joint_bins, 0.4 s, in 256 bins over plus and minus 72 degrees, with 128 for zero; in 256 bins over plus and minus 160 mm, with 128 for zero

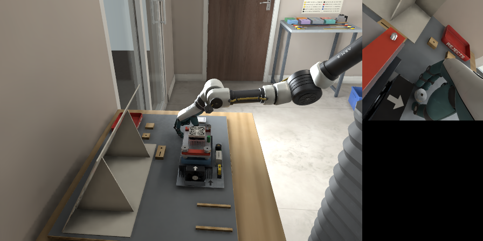R joints 20 29 64 23 -50 5, 521 -495 847, 0 0 -100, 96 -28 0, 29, tips 14 25 124, 24 68 125, 6 70 126, -10 41 61, -22 40 55. Torso joints 454. Base. Camera 703 396 1466, -15 -84 -52, -98 19 -2

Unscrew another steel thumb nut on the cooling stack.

127 130 135 128 122 131 80 128 128 128 128 128 128 128 127 128 128 128 129 129 127 131 128 128 128 128
